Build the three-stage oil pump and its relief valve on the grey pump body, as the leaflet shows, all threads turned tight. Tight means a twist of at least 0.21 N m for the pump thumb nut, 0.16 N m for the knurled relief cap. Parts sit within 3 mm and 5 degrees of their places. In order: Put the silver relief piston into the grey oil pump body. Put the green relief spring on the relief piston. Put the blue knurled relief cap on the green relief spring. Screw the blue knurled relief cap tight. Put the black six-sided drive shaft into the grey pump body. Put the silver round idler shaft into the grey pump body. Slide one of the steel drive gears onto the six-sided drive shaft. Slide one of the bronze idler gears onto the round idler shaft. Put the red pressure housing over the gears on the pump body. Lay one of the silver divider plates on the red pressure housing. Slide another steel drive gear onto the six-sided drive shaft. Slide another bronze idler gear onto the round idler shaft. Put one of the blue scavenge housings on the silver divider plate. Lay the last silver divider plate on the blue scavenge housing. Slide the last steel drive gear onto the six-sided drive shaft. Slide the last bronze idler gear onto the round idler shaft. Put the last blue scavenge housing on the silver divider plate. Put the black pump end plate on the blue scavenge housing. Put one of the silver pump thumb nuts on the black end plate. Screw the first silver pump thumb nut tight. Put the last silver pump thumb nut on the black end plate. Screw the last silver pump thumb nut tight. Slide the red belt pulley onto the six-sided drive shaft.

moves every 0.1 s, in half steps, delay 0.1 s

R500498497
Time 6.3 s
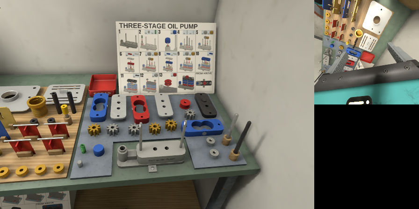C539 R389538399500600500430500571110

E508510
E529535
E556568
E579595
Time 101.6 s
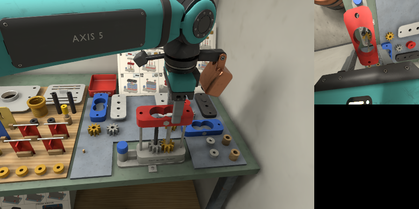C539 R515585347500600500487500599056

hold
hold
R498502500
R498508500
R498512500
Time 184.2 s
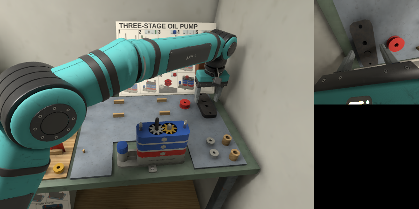C539 R555623410500600500401500487070

R498524500
hold
R498502500
hold
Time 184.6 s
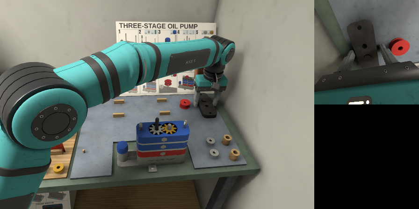C539 R555626410500600500401500487070

R500498498500500500475
hold
hold
hold
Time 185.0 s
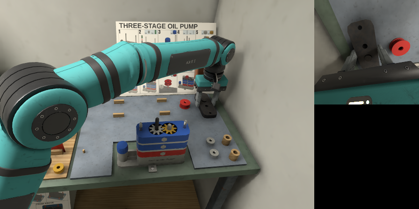C539 R556626410500600500401500487056

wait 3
R496478498500502500500
R495456495500504500500
R488424484500510500500
R477402471500520500500
R463394450500534500500
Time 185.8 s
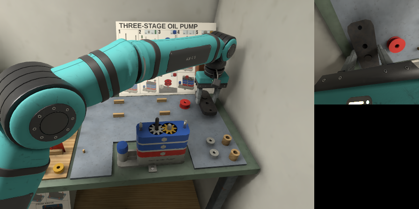C539 R555618408500600500400500491056

R450398434500546500500
R439406417500558500500
R430416404500566500500
R423424395500574500500
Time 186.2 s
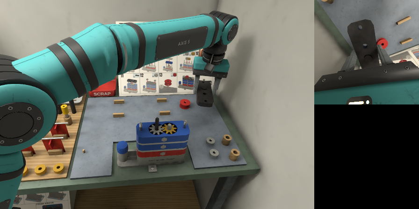C539 R546601396500600500402500521056

R419432391500576500500
R417438391500578500500
R416444389498578501500
R416446388498580501500
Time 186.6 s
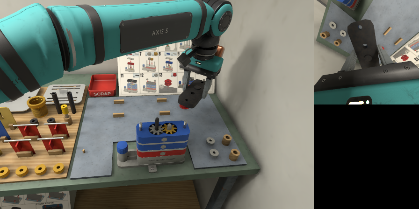C539 R532590377500600501423500563056

R418448388497580500500
R422454393498576499500
R427462403498568499500
R440482418500556500500
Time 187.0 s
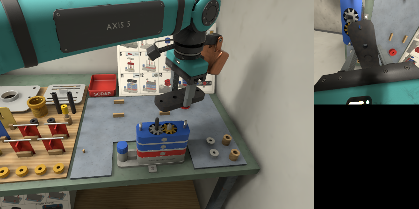C539 R517582358500600500461500592056

R451500436500544500500
R470516459500528500500
R484522478500516500500
R493518493
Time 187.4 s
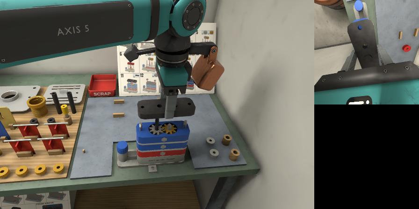C539 R510582347500600500486500599056

hold
hold
R498494498
hold
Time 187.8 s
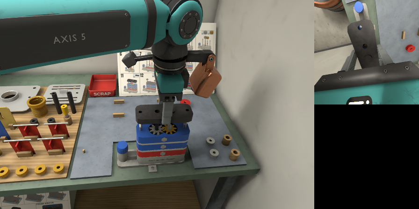C539 R509584347500600500488500599056

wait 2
R500502500
R500510500
R500518498
R498520498
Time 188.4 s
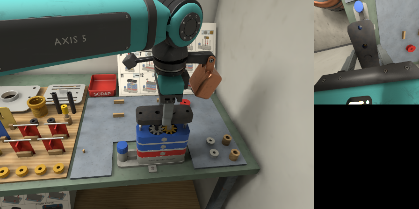C539 R510587347500600500488500599056

R498520498
R498520500
R498512500
R498504500
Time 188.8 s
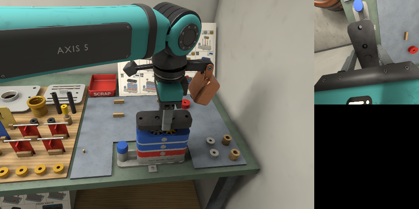C539 R510591347500600500488500599056

hold
hold
R498508498
R498518498
R498526500
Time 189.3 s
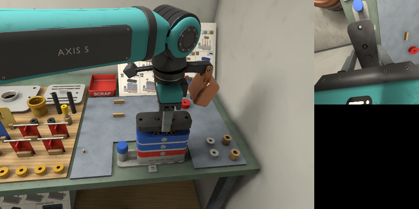C539 R510592347500600500488500599056

R498524500
R498514500
hold
hold
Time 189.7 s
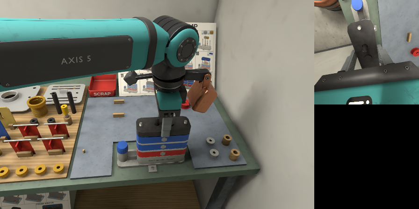C539 R510596347500600500488500599056

hold
R498498500500498500510
hold
hold
hold
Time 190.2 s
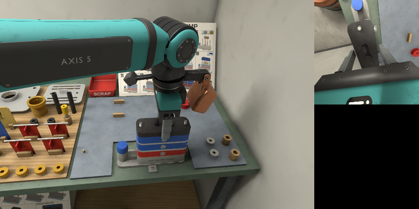C539 R510596347500600500487500599066

R498498498
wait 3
R498480500
R502460502500498500500
R510446513500486500500
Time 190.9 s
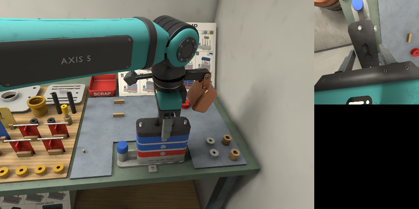C539 R510594347500600500486500599066

R525446526500472500500
R542466541500452500500
R559486549500434500494
R573508548500416500500
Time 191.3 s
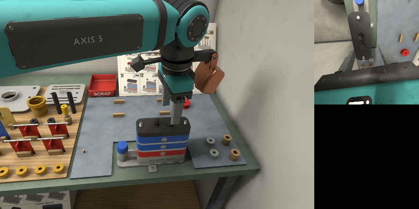C539 R518587354500600500456500590060

R583524539500404500486
R591536523500400500500
R591544505500398500496
R591550485500400500500
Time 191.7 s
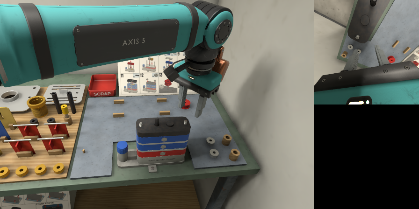C539 R532593358500600500416500554042

R585558469502404499500
R575564458502418499500
R562568456500432500500
R547572463500450498500
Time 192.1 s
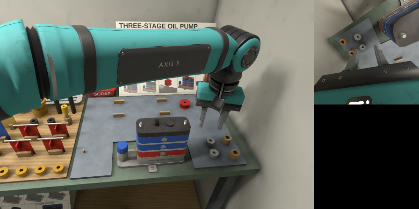C539 R546604352499600500400499504042

R531572471500464498500
R515562482500480498500
R505544490
R500522498500498500500
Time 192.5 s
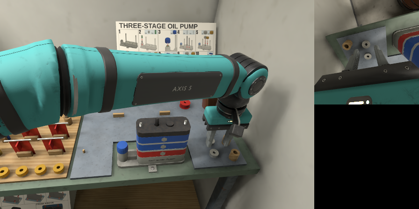C539 R551616348500600500401500488042

hold
hold
hold
R498506500500490500500
R498516500500480500500
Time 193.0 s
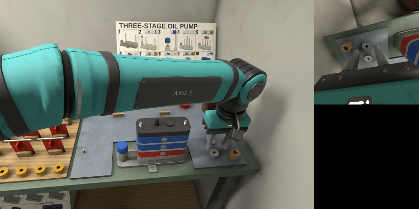C539 R551617348500600500401500486042

R498528500500474500500
R498536500500474498500
R498536500500482498500
R498530499
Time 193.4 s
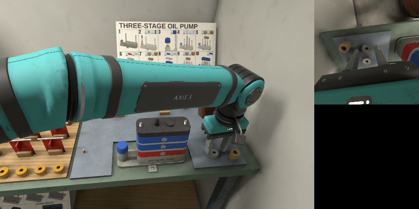C539 R551623348500600500404500472042

R498516499
hold
hold
R498498499500500500476
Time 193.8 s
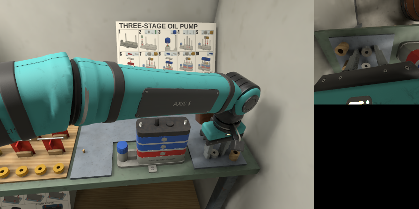C539 R551626348500600500404500470042

hold
hold
hold
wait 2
R495478503500498500500
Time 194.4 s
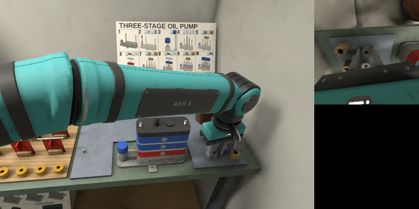C539 R551626348500600500404500470027

R491456510500494500500
R475430532500484500500
R457416555498470499500
R434414579498454499500
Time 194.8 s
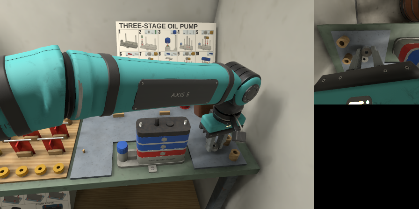C539 R546614355500600500409500459027

R415416591500440500500
R400422588502428501500
R387426575502416501500
R377426545499406502500
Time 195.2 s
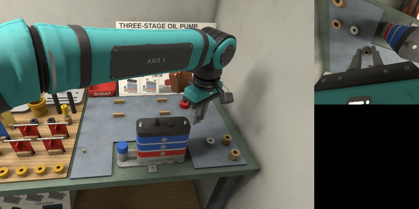C539 R529601369501600500436500423027

R372424511499402501500
R375424468500402503500
R383430435501406502500
R398442409501416502500
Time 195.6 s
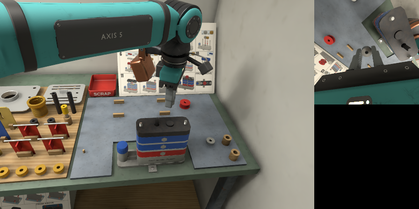C539 R508588364501600500491500400027

R415458398500426500500
R433478402498442502500
R449496414498456502500
R467514442498472502500
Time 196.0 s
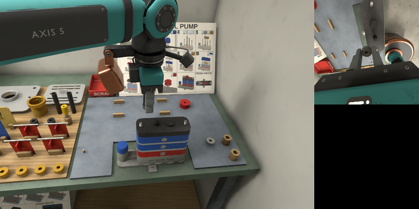C539 R497585349500600500523500403027

R482524465500484500500
hold
R496508493
hold
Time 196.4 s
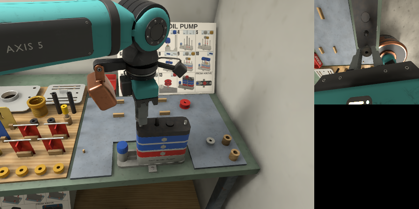C539 R495588345500600500530500405027

hold
hold
R498506499
R498512499
R499516497
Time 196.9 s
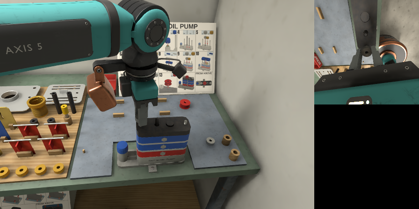C539 R495589345500600500530500405027

R499514497
hold
R498502499
hold
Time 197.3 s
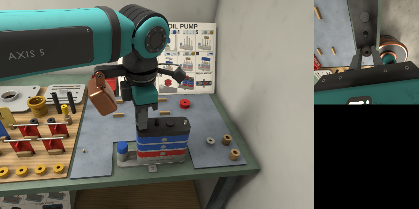C539 R495591345500600500530500405027

hold
R498498499500546500500
R498498499500592500500
R498498500500624500500
R498498500500630500500
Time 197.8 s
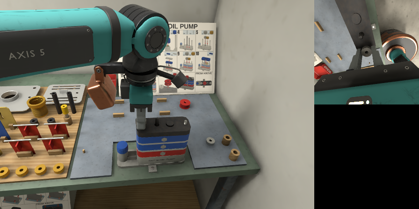C539 R495591345500600500486500401027

R498498500500632500500
R497498499500634500500
R497498499500634500500
R497498500500634500500
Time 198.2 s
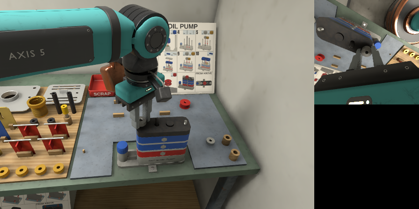C539 R495591345500600500418500443027

R497498500500632500500
R498498499500632500500
R498498500500632500500
R498498500500634500500
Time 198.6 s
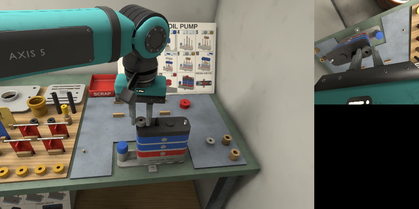C539 R495591345500600500402500521027

R498498500500634500500
R498498501500634500500
R498498501502632499500
R500498500501632499500
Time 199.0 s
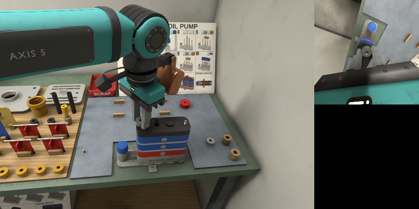C539 R495591345500600500449500586027

R500498500501632498500
R498498499500634500500
R498498500500634500500
R498498500500634500500
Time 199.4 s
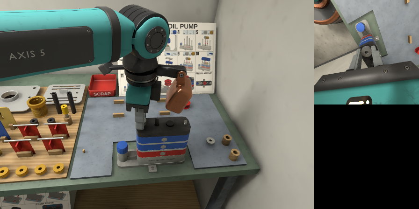C539 R495591345500600500539500592027

R500498500499632498500
R499498498500632500500
R499498498500632500500
R498498499500634500500
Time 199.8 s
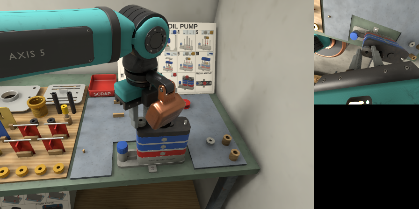C539 R495591345500600500594500535027

R498498499500634500500
R498498500500634500500
R498496500500630500500
R498496498500604500500
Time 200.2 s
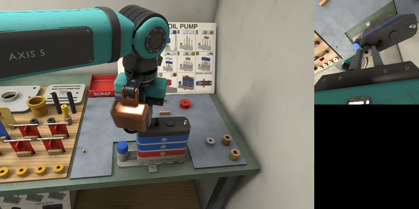C539 R495591345500600500593500464027

R497498499500564500510
R499498498500498500508
R499498498500432500500
R499498498500386500500
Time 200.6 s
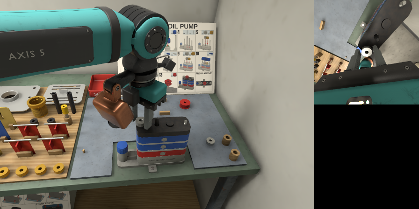C539 R495591345500600500589500454035

R497498499500368500500
R498498501500366500500
R498498500500366500500
R498498500500364500500
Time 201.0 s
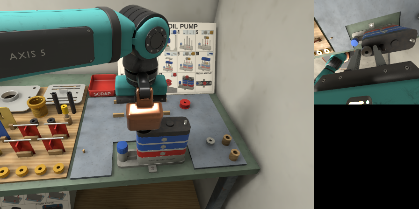C539 R495591345500600500590501543035

R499496497501364498500
R499496497501364498500
R499498499500366500500
R499498498500366500500
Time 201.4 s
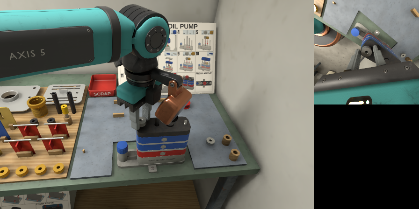C539 R495591345500600500538500592035

R497498499500366500500
R498498498502366500500
R498498498500366500500
R498498500500364500500
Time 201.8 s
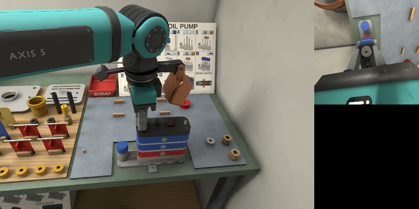C539 R495591345500600499448500585035

R498498499500364500500
R498498499500366500500
R499498498500366500500
R499498498500366500500
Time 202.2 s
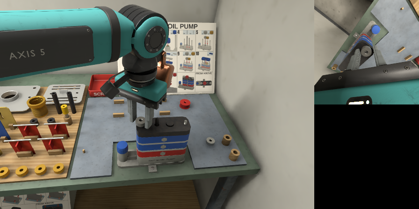C539 R495591345501600499402501519035

R499498498501364502500
R500498498500366502500
R498498498500366502500
R498498499500366500500
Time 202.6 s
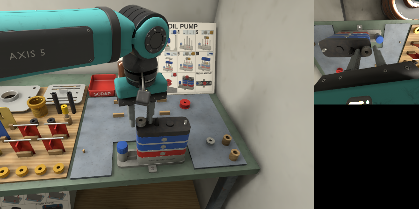C539 R495591345500600500414500448035

R498496499500364500500
R499496499500364500500
R499498498500366500500
R497498499500366500500
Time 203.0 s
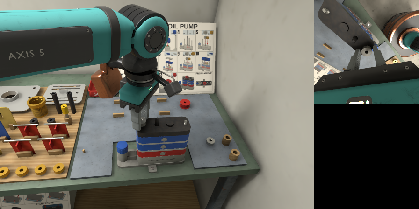C539 R495591345500600500491500400035

R498498500500380500500
R498498500498408500500
R498500500498442500500
R498500499500472500500
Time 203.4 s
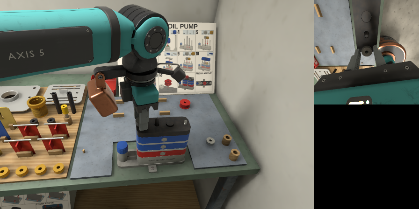C539 R495591345500600500541500409035

hold
R499498497
hold
hold
R498498499500546500483
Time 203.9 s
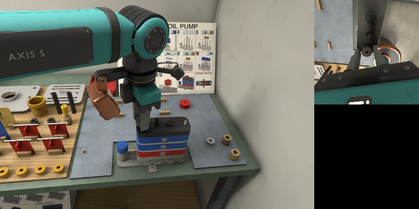C539 R495592345500600500545500411035

R498498499500590500500
R498498499500622500500
R498498500500630500500
R498498500500630500500
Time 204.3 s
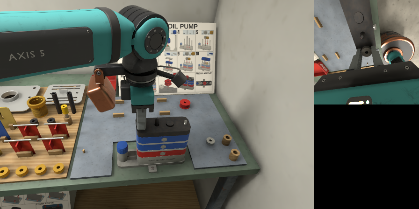C539 R495592345500600500494500400027

R498498498500630500500
R497498499500630500500
R497498499500632500500
R499496499500632500500
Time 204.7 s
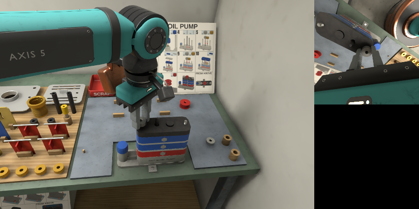C539 R495592345500600500424500435027

R498496499500632500500
R498496499500630500500
R498496500500630498500
R498496500500630498500
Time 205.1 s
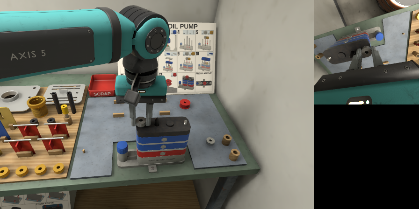C539 R495592345500600499402500521027

R498496498502630498500
R497496499502630499500
R497496500500632500500
R499496499500632500500
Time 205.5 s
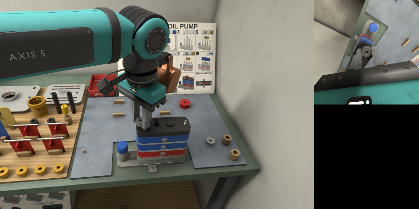C539 R495592345500600500439500580027

R498496499500630500500
R498496499500630500500
R498496500500630500500
R498496500500632500500
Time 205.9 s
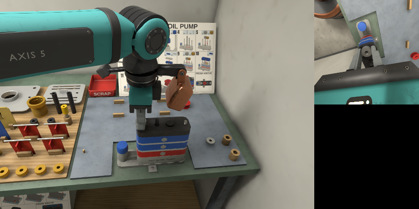C539 R495592345500600500516500599027

R498496499500632500500
R497496499500630500500
R497496500500630500500
R497496500500630500500
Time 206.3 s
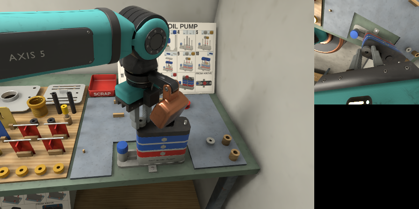C539 R495592345500600500583500556027

R498496499500632500500
R498496499500630500500
R498496500500630500500
R498496500500612500500
